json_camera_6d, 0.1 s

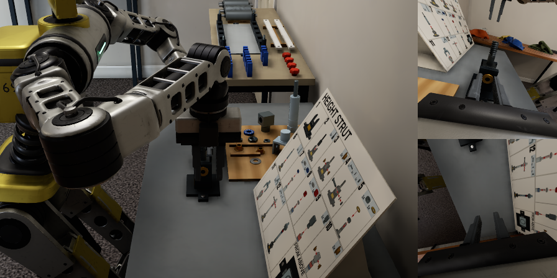R -1 61 917, 0 89 46, 100 -1 2, 28. L -15 43 1236, 2 61 -79, -100 1 -2, 23. Base. Camera 669, 0 -89 -46
{"right": {"position": [-0.001, 0.061, 0.917], "rotation": [-0.022, -0.463, 0.886, 1.000, -0.014, 0.018], "gripper": 0.028}, "left": {"position": [-0.015, 0.043, 1.236], "rotation": [0.003, -0.790, -0.613, -1.000, 0.011, -0.019], "gripper": 0.023}, "base": [0.000, 0.000, 0.000]}

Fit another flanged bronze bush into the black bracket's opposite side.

{"right": {"position": [-0.001, 0.062, 0.916], "rotation": [-0.022, -0.463, 0.886, 1.000, -0.014, 0.018], "gripper": 0.028}, "left": {"position": [-0.015, 0.045, 1.233], "rotation": [0.002, -0.791, -0.612, -1.000, 0.012, -0.018], "gripper": 0.000}, "base": [0.000, 0.000, 0.000]}
